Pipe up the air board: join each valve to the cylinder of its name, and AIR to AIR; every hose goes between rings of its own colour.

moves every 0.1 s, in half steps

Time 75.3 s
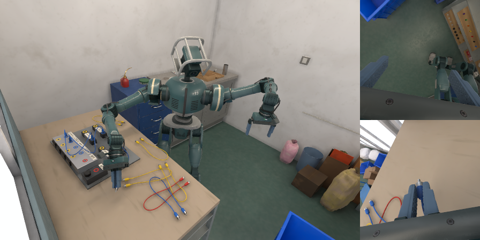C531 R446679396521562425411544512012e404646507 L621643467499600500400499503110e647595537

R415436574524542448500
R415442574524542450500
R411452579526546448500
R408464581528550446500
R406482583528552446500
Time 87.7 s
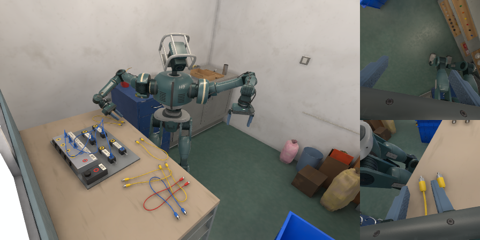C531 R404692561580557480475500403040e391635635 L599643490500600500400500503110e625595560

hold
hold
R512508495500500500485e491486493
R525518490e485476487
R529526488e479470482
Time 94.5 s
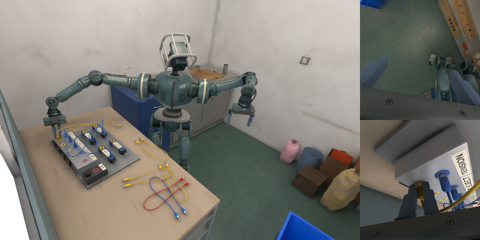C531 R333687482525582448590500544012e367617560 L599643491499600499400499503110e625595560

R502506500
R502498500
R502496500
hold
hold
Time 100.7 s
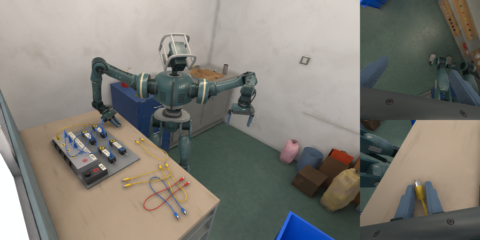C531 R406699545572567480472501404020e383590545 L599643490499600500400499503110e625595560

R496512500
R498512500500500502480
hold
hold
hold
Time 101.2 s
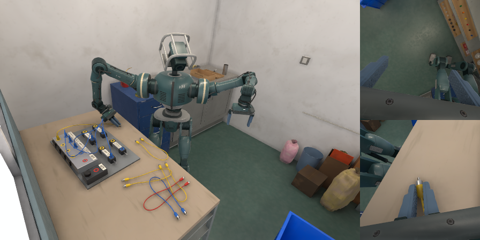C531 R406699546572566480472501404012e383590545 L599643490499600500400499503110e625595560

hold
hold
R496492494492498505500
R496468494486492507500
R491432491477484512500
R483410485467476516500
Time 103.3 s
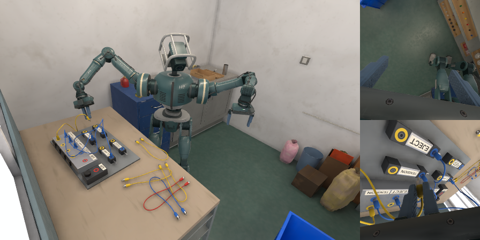C531 R367670513537576447593469520012e381585595 L599643490499600500400499503110e625595560

R455540463466458551500
R464550473473464542500
R479552484482476527500
R493540492491488515500
R500522500
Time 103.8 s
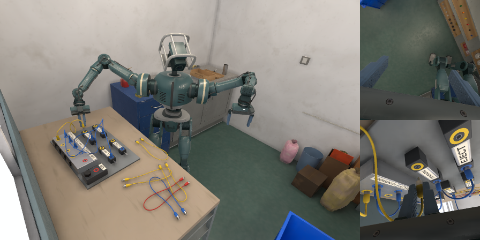C531 R360681507530575441590500544012e374597595 L599643490499600500400499503110e625595560

hold
hold
R500500500
R500508500
R502516500
R502520500
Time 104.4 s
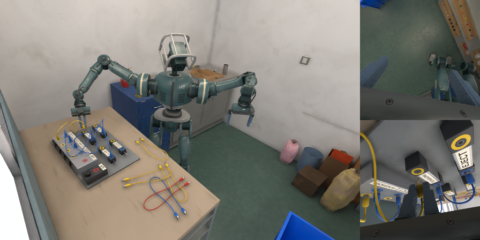C531 R361683508529575441590500544012e373598595 L599643490499600500400500503110e625595560

R500518502
R500514502
R500512500
R500512500
R500512500
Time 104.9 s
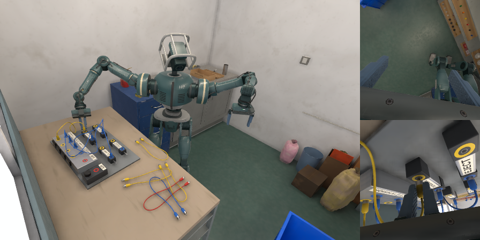C531 R361686508529575441590500544012e372600594 L599643490499600500400499503110e625595560

R500510500
hold
hold
R500520500
R500530500
R500536500
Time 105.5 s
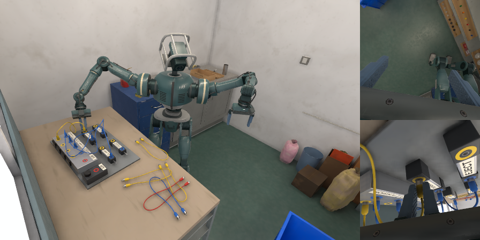C531 R361687508530574440590500544012e371601594 L599643490499600500400499503110e625595560

R500542500
R500536500504500502500
hold
hold
R500524500
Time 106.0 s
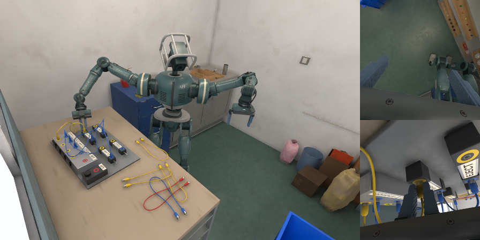C531 R361688508530573439590501544012e371602594 L599643490499600499400499503110e625595560

R500512500
R500502500
R500494500
hold
Re500500506
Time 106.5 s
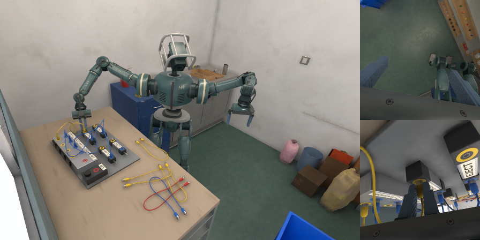C531 R361688508529575441590500544012e372601594 L599643490500600500400500503110e625595560

hold
hold
R500500500500500500500
hold
hold
hold
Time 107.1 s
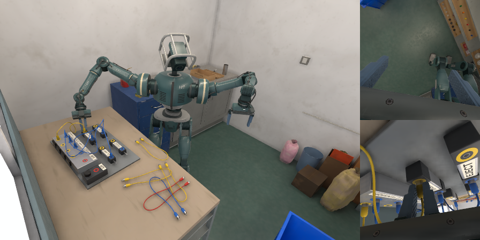C531 R361688508529576441590500544012e372601594 L599643490500600500400500503110e625595560

R500500500500500500512
hold
R500500502
hold
hold
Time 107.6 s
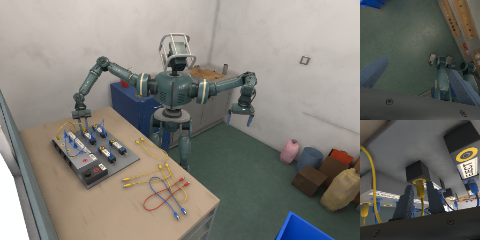C531 R361688508529576441590500544024e372601594 L599643490500600500400500503110e625595560

R500498500
R500492502
R497480508498498502500
R493468517498496504500
R490456523500494506500
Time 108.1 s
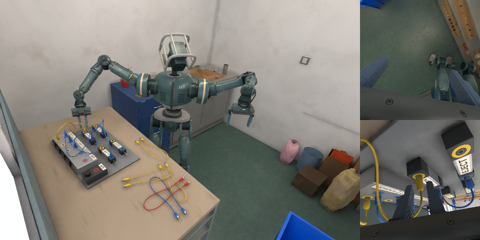C531 R360683510529576441589502546024e373599596 L599643490500600500400500503110e625595560

R490448525502494506500
R502444522503488512500
R521442513503480518516
R554442500504466530500
R585444486505454540500
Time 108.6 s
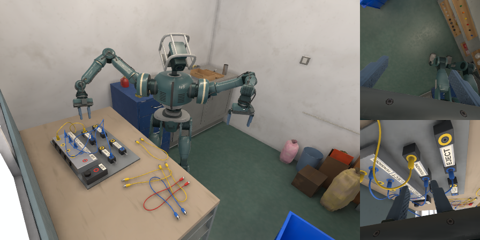C531 R366668513525582449577515562040e381587600 L599643490500600500400500503110e625595560

R607448478507444544500
R615454476509438543500e539450479
R615458478511434541500e517478485
R613456478513432539500e493502484
R615452478515432535500e472518470
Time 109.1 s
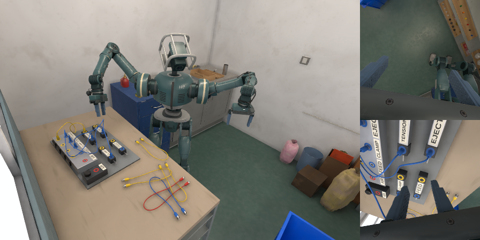C531 R395656507515594470521527594040e388577595 L599643490500600500400500503110e625595560

R613450476514432533500e476512446
R611448476516432529500
R613446476518430525500
R609448478517432519500e525472406
R599454481517438515500e515490407
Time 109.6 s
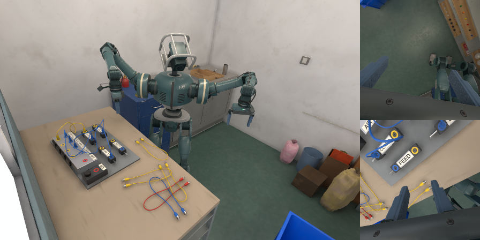C531 R423643501504600491459510591040e389573575 L599643490500600500400500503110e625595560

R575464485515452509500e506504421
R553476490510468505500e506508441
R530488496506482502500e502506468
hold
R502498498
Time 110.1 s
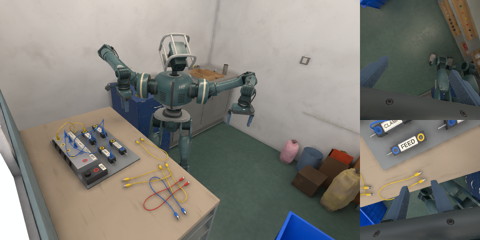C531 R432639500500600498441502580040e390573563 L599643490500600500400500503110e625595560

hold
R500500500
B500499494
B499498482
B498497467
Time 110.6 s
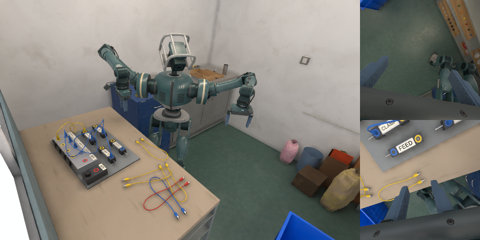C531 R429639502501600498443502582040e389573565 L595643487499600500400499506110e624595558

B497496453
B496495441
B496494431
B495493425
B495493424
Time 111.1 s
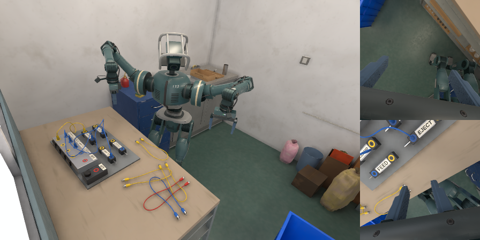C531 R408639523500600498464502593040e384573591 L566643470500600500404500529110e612595534

B495493425
B496493429
B496494437
B497495449
B498497462
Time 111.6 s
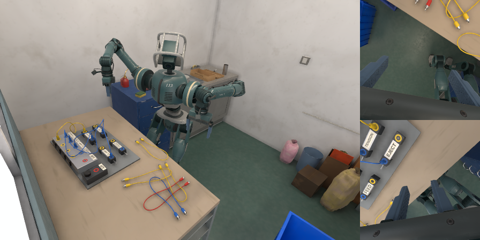C531 R393639548500600498486502599040e385573621 L535643461500600500413500550110e593595511

B499498477
B499499489
B500499490
B500498478
B500496462
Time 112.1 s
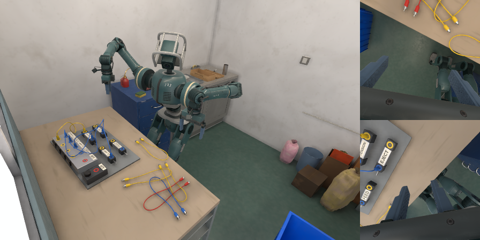C531 R390639553500600498491502600040e387573629 L528643459499600500416499554110e586595505

B499494447
B499493437
B499492429
B500492424
B500492423
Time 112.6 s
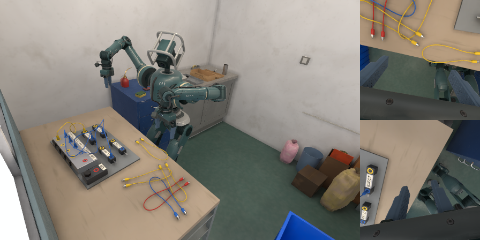C531 R380639584499600498517502599040e395573655 L489643457500600500433500574110e561595489

B499492425
B499492430
B499493438
B500495449
B500497462
